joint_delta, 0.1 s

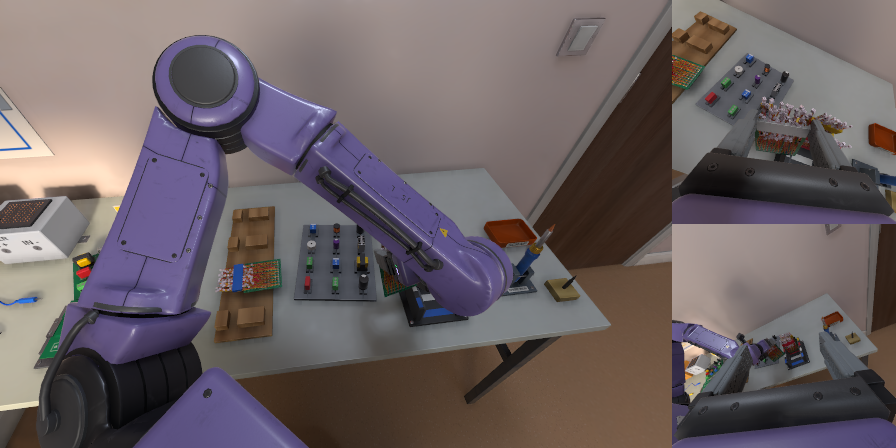R joints 152 96 78 135 -42 -68 -136, 384 -206 445, 65 68 -35, 60 -74 -30, 94. L joints 131 20 57 121 -59 -114 4, 467 147 182, 50 54 -68, 80 -59 11, 71. Torso joints 692. Base. Head 35 46. Camera 116 46 609, 57 40 -72, 57 -82 0

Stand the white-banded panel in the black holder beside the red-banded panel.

R500501500500500501499500 L485357496413498451502494 B500500500 E499500
